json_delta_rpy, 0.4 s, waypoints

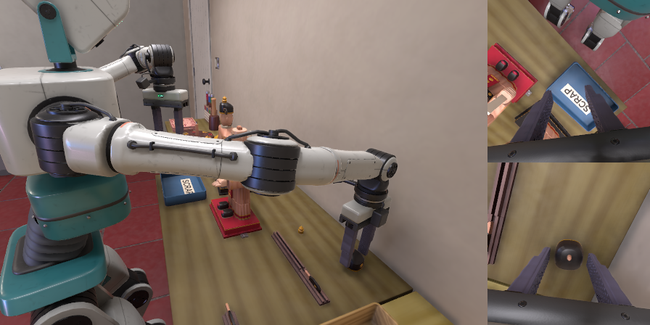R 588 -450 32, 0 0 -100, 100 -2 0, 65. L 304 76 237, 0 0 -100, -65 76 0, 57. Base. Camera 58 -704 518, 52 75 -41, 83 -56 1

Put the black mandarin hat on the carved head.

{"right": {"position": {"x": 0.0, "y": 0.0, "z": -14.0}, "rotation": {"roll": 0.0, "pitch": -0.1, "yaw": 0.0}, "grip": 0.20}, "left": {"position": {"x": -0.2, "y": 0.2, "z": 0.1}, "rotation": {"roll": 0.3, "pitch": 0.3, "yaw": 0.4}}, "base": {"forward": 0.1, "left": 0.0, "turn_left": 0.0}}
